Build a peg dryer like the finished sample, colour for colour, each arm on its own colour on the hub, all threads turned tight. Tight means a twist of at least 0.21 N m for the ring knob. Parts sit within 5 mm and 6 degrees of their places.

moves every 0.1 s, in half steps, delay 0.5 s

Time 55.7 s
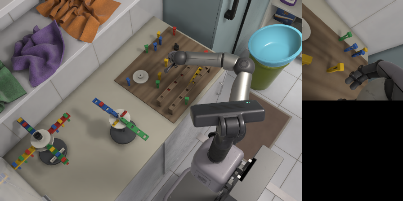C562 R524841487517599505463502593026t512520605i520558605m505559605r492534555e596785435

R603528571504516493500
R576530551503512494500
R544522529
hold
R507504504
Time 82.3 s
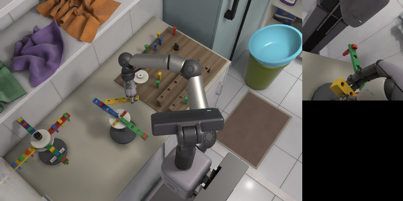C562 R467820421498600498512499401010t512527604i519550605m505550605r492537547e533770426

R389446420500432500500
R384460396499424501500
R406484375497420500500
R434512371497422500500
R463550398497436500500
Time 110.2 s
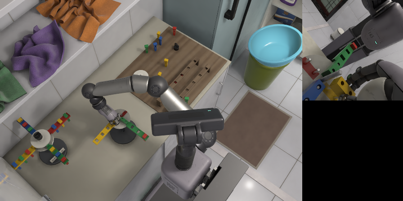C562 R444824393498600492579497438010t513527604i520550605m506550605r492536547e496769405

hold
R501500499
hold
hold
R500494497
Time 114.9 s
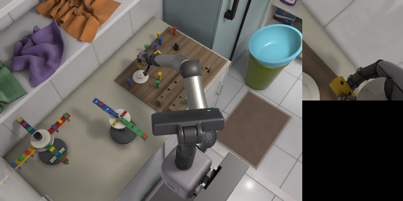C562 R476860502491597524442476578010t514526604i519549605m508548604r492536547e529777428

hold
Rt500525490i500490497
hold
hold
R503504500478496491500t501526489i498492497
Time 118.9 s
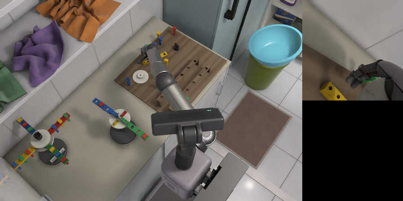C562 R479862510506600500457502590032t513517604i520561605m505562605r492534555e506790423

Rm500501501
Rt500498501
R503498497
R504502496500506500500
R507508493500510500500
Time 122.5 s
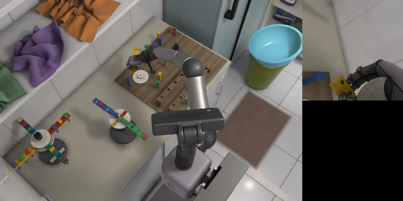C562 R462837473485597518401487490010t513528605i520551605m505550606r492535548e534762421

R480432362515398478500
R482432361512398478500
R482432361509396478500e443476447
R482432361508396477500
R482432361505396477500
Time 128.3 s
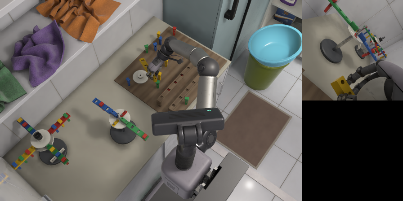C562 R494836465481598494419481444010t515527605i520551605m501547604r492536547e554769425

R597568633503598508500
R588570622506592508500
R576572606505582507500
R554572574504562504500
R531568543503540503500
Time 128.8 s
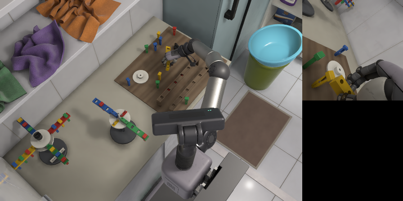C562 R514849492475597506403475505010t515527605i520551605m507549605r492536547e565781427

R512548516
hold
hold
R499500499503500500500
hold
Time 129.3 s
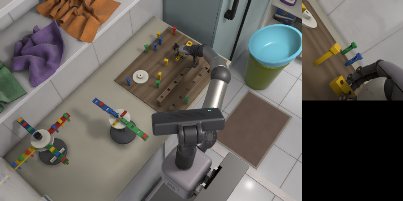C562 R529863513478595520421470554010t513527605i520551605m506550605r492536547e567793430

hold
hold
R497500500482496478500
R499502504461492456500
R493502505454490444500
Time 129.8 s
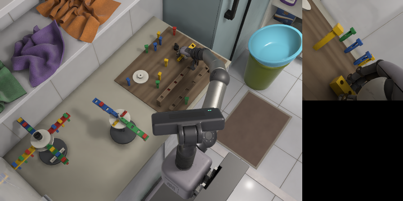C562 R530868515479595523425469558010t513527605i520551605m506550605r492536547e567796430

R489504500464492456500
R487504496t500517494i498493498m499491496
Rt500503499i500499499m500498499
Rt500499500i500501500m500501500
R500498497499500499500t500498500i500503500m500502500
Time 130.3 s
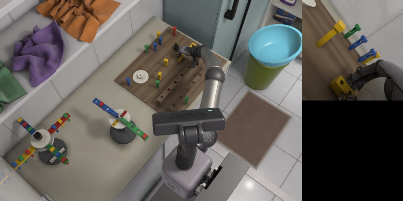C562 R531869515493599509420489558010t513527605i520551605m506550605r492536547e555796433

Rt500497500i500504500m500503500
Rt500494499i500506500m500506499r500499501
Rt500491499i500508500m500510499r500499504
Rt500493500m499508500r500498506
Rt500496500r500499506
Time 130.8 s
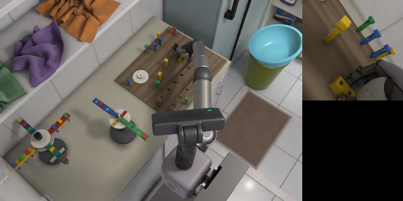C562 R530870515504600500418503557015t513525605i520552605m506552605r492536547e548799434

Rt500499500r500500505
R500496497r500500503
R500488497
R498476496
R498456496
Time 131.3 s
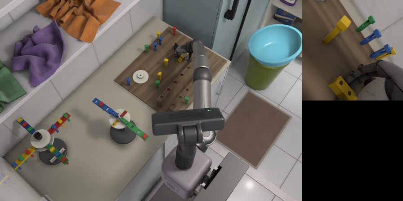C562 R530870515504600500418504557032t513516604i520561605m506562605r492534552e548799434

R497450497
R497458497
hold
hold
hold
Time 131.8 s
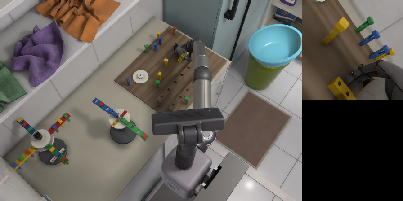C562 R530867515504600500418504557032t513517604i520562605m505562605r492534555e548797434

hold
hold
hold
hold
R498498496
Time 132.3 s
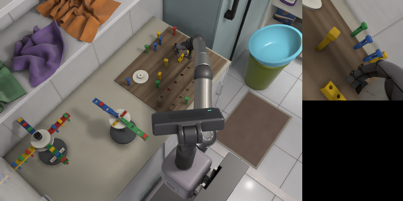C562 R530862515504600500418504557032t513517604i520562605m505562605r492534555e548793434

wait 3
R501498496502502504500t500502500i500498500m500498500
R504500496500504508500t500504500i499499500
R504500496500504508500t501512498i499495500m500495499r500500499
Rt500504500i500499500m500498500r499500500
R500500497500502503500t500511498i500494499m500494499r500500498
Rt499495501i500501500m500502501r500500501
R500498497
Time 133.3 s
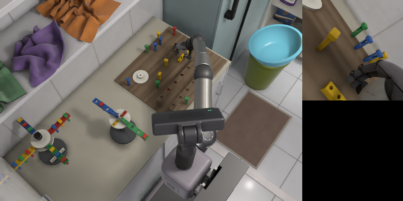C562 R530862515504600500418503557031t513517604i520561605m505561605r492534555e549793434

hold
R500500497m500501500
R501514496
R503530497t500499500
R503536497
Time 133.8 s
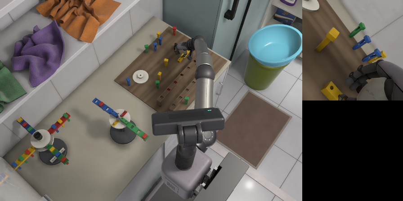C562 R530863515500600500419500559020t513525604i520557605m505557605r492534555e550793434

R501534499t500504500i500497500m500496500
R500524497i500496500m500495500
R500514497t500504500m500495500
R498506496t500504500i500496500m500495500
Rt500504500i500496500m500495500
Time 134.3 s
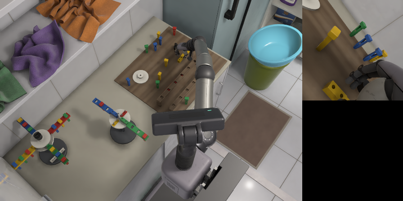C562 R530865514500600500419500559027t512520604i520559605m505559605r492534556e550795434

Ri500496500m500495500
Ri500496500m500499500
Rt500499500i500496500
Rt500501500i500501500m500498499
R500492497t501512497i499497499m500493498r500500499
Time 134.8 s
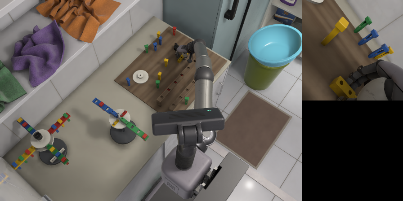C562 R530870514500600500419500559016t513525604i520554605m505553605r492534556e550798434

R500464497500496500500t502522492i499492497m499489495r500500497
R495428493500488500500t503527488i498487495m499487493
R476392467500464500500t503525489
R453374433500436500500m499486493r500500498
R429380397500414500500i498486495r500500498e510390468
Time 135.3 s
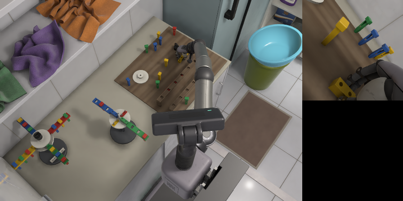C562 R530870514500600500419500559014t512524605i520551605m505551605r492534556e550798434

R413396371501404499500r500500498e503390465
R402412355503398500500e496396461
R396420347501398501500t501525489r500500498
R396424344500396500500
R395424343500396500500
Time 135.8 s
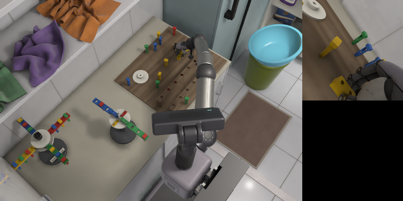C562 R526855509500600500409500542010t513528604i519551605m504550605r492534552e552784432

R393426344500396500500m502488494r500501498
R392426343500396500500
R393426344500396500500e442450463
R393426344500394500500e433454463
R393426344500394500500t501525489r500501499e425460461
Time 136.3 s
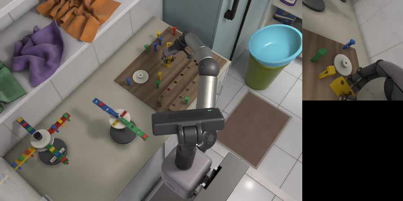C562 R508838483500600502403500477010t513527604i519551605m502549605r492534549e550766424

R392428343499396501500e419466461
R393428344499396501500
R393428344499398501500
R393428347499398501500
R393428347500398500500
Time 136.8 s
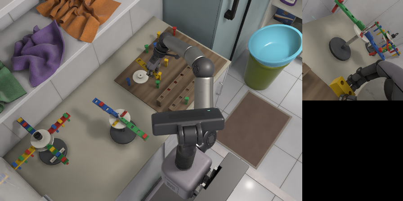C562 R487824454499600502439501421010t513527604i519550605m505550605r492535548e539756416

R393428347500398500500
R396436347499398501500
R401472354497398500500e377526424
R410520368497402500500
R434576404497420500500
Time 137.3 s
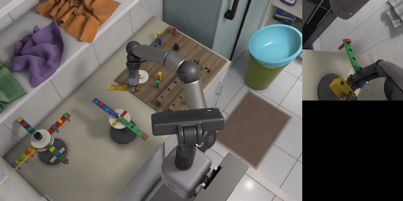C562 R466810425497600501504501400010t512527604i519550605m505550605r492536547e522752407

R461612442499444501500
R485618475499468501500
R498602490
R501566496
hold
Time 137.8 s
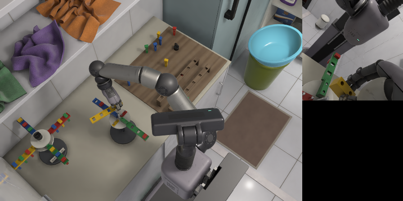C562 R447804398498600499565501424010t512527604i519550605m505550605r492536547e499756394

R501514499
hold
hold
hold
hold
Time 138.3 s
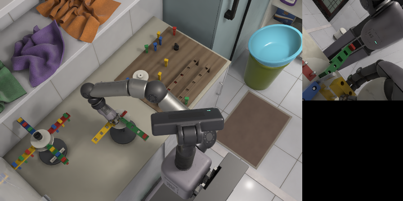C562 R444823393498600498579500438010t512527604i519550605m505550605r492536547e494762395

hold
hold
R501498499
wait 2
R501462499500504500500
R504428504499512499500
R524406530497538497500
R548412563494566495500
R575452602491588495500e593466561
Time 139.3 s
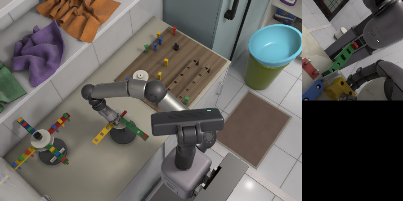C562 R444824393497600498579501438010t512527604i519550605m505550605r492536547e494762395

R593500629490600493500
R604538644488604495500
R606558647487606496500
R608566648487606499500t503524490m499486493r500501500
R611568648489606500500e620524567
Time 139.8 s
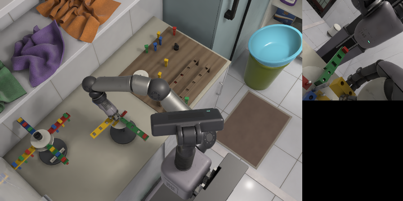C562 R448811398498600497564499423010t512527604i519550605m505550605r492536547e503756399

R612568647487606502500e617530559
R612568647489606503500e612536549
R611568646490606505500
R609570647492606506500
R609570647493606507500
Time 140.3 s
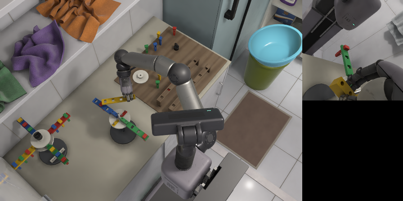C562 R467819426496599490500490400010t512527604i519550605m505550605r492536547e526757415

R609570647493606510500
R611568646493606510500
R611568646496606510500e576560515
R611568646498606511500e567560510
R611568646500608511500
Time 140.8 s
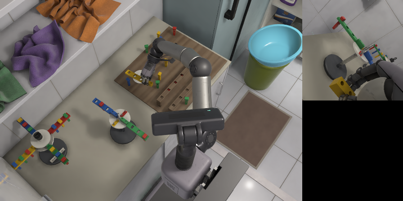C562 R488832455485598489436482426010t512527604i519550605m505550605r492537547e547766424

R609568644503608511500
R606568644503606511500
R597570633505600510500
R584574618506592508500
R561576584506570505500
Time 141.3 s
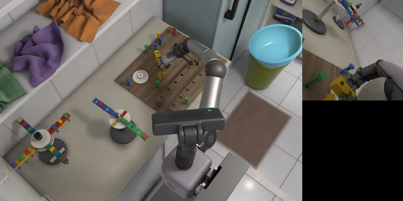C562 R508845484473596500405474485010t512527604i519550605m505550605r492537547e562777427

R539572549506546503500
R518550522504524501500
hold
R500508503
hold
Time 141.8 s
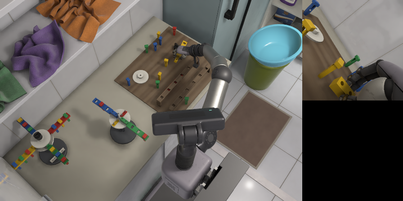C562 R527860510473594520418467547010t512527604i519550605m505550605r492537547e568792429

hold
hold
R494502497479498473500
R490504499460496449500
R487504499460496446500
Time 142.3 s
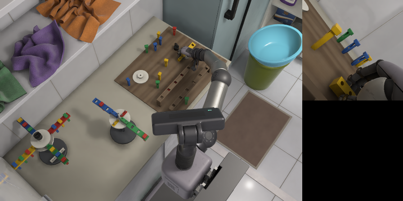C562 R531868515476594525426465558010t512527604i519550605m505550605r492537547e568797429

R487504499t502519493i499490496m499489495
Rt501507498i500497499m500496498
Rt500499500i500501500m500501500
R501498499t500498500i499502500m500502500
Rt500497500i499503500m500503500
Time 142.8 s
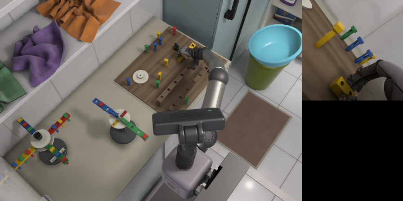C562 R531869515489598514422482560010t512527604i519550605m505550605r492537547e556794433

Rt500496500i500504500m500504500
Rt500491500i500509500m500510500r500499504
Rt500493500i501508500r500497505
Rm500506500r500498505
Rr500499504
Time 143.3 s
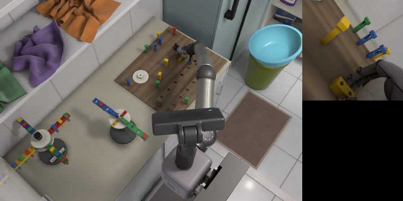C562 R530870515500600506420496560015t512525604i519552605m505552606r492537547e551794434

R500496497r500500504
R500490497
R500480497t501500500
R500462494
R500448494
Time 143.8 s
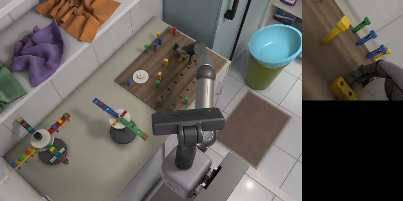C562 R530870515500600506420496560032t512517604i520561605m506562606r492534552e551794434

R500454494
hold
hold
hold
hold
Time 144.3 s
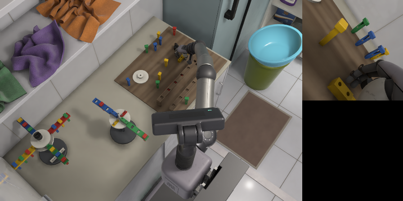C562 R530867515500600506420496560033t513516604i520562605m506562606r492534555e552790433

hold
hold
hold
R497498497
hold
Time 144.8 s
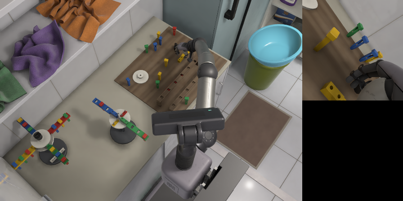C562 R530862514500600506420496560033t513516604i520562605m506562606r492534555e552788432

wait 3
R501500501493500499500t500503500i500498500m500497499
R501502501487500499500t500510498i500495499m500494498r500500499
R501502501487500499500t500504499i500498499m500497499r500499500
Rt501510498i499495499m500495499r500500499
Rt500496501i500501501m500502501r500500501
Ri500502501
hold
hold
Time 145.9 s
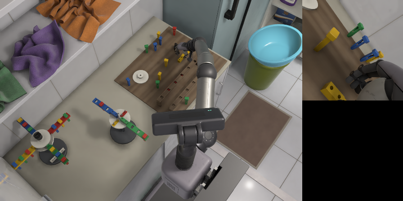C562 R530863514500600502420499560024t513522604i520559605m506558604r492534555e550791433

R500514497
R500530497
R501538499
R500534500t500504500i500496500m500496500
R501524499t500505500i500495500m500495500
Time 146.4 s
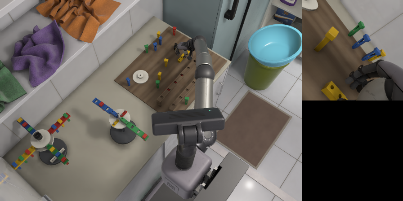C562 R530863515500600500420500560027t513519604i520560605m506560605r492534556e550792433

R500514497t500505500i500495500m500495500
Rt500504500i500495500m500495500
Rt500504500i500495500m500495500
Ri500494500m500495500
Ri500494500m500494500
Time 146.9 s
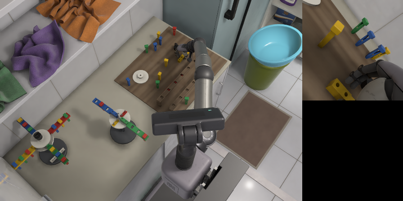C562 R530868515500600500420500560025t513521604i520558605m506558605r492534556e549797434

Rt500504499i500497499m500498499
Rt501515495i499494497m499494497r500500498
R500494497t503526489i498491495m499491494
R500464497500498500500t503527488i498488495m499489494r500500497
R494426492500490500500t503526489i498487495m499488494
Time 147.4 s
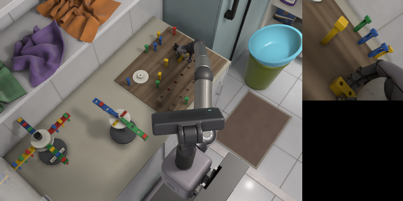C562 R530870515500600500420500560014t513525605i520551606m506551606r492534556e549798434

R475392466500464500500t503524490m499487494r500500498e504422487
R453374433500436500500r500500498e503402479
R429382397500414500500r500500498e503390470
R411396372500404500500e499390463
R402412355500398500500t503525489r500500498e494398459
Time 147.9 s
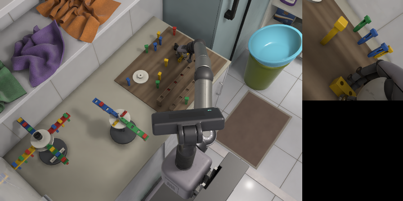C562 R531868515500600500420500560010t513528604i520550605m505551605r492534553e549795434

R396420347500396500500e485408457
R393422344500396500500e477418457
R393424344501396501500r500501498e469426457
R393424344500396500500e462436459
R393426344500394500500e455444461
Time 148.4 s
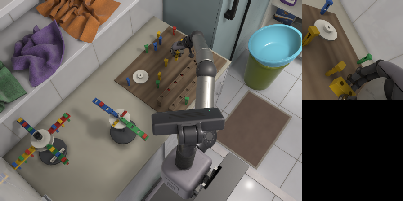C562 R519847500500600500402500520010t513527604i520550605m505550605r492534550e550775429

R392426346500394500500e446450461
R390426345500394500500r500501499e439456460
R390426345499396501500e432462459
R392428343499396501500e425468458
R393428344499398501500e417474454
